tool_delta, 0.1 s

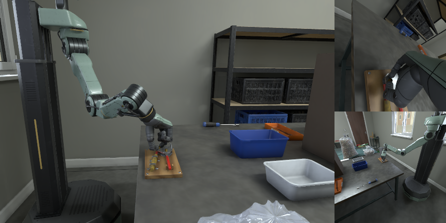R -24 331 776, 13 99 -8, 59 -1 80, 4, tips 23 40 129, 25 72 130, 8 54 77, -14 51 68. Base. Camera 361, 0 22 98, 100 -1 0

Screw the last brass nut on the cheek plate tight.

R501500499500500496501t500499499i499501500m500499504r500499503
